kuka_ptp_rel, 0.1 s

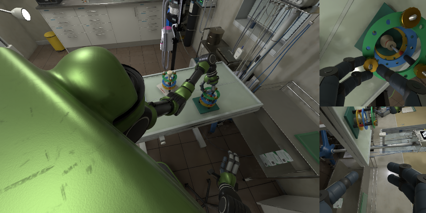R joints -25 -35 144 0 -68 1, 407 -73 198, 90 40 -17, 16 6 99, 49, tips 0 -34 145, 12 33 146, -12 33 146. L joints 13 42 69 42 -108 101, 687 292 166, 0 1 -100, 16 -99 -1, 10, tips 0 14 144, 12 -20 148, -12 -6 143. Torso joints 655. Base. Head 52 57. Camera 74 55 812, 34 43 -83, 79 -62 0

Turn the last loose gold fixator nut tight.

L: GRIP(0.0)
